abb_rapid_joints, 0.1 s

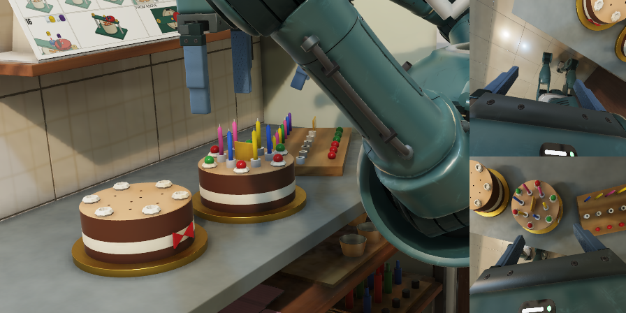R joints 151 75 -111 126 109 -93 42, 359 -292 227, 41 7 -91, 17 -99 0, 97. L joints 155 43 -112 110 141 -100 62, 307 173 287, 0 0 -100, 0 -100 0, 110. Torso joints 280. Base. Camera -16 891 427, 39 -88 -27, -92 -38 -6
T_ROB_R: MoveAbsJ [151.2,75.2,-111.5,126.4,108.6,-93.2,41.5], vmax, fine, tool0;
T_ROB_R: g_MoveTo 96.7;
T_ROB_L: MoveAbsJ [154.8,42.8,-111.5,109.6,140.9,-99.7,62.1], vmax, fine, tool0;
T_ROB_L: g_MoveTo 110.0;
Set_torso [280.3];
Set_base [0.0,0.0,0.0];

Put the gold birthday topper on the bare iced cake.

T_ROB_R: MoveAbsJ [148.9,82.0,-112.0,123.7,104.0,-95.1,32.9], vmax, fine, tool0;
T_ROB_R: g_MoveTo 83.7;
Set_base [-0.1,-0.1,0.0];
